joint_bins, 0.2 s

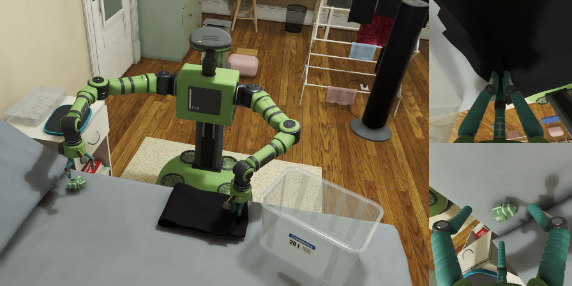R joints 100 60 -104 68 -83 86 -72, 525 -451 124, 0 0 -100, 98 -18 0, 102. L joints 89 42 -101 83 92 -81 -139, 527 238 48, -5 0 -100, 1 -100 0, 9. Torso joints 375. Camera 1692 280 1222, -80 -11 -58, -18 98 6

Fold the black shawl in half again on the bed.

127 128 128 128 128 127 128 255 135 137 125 145 126 130 136 13 130
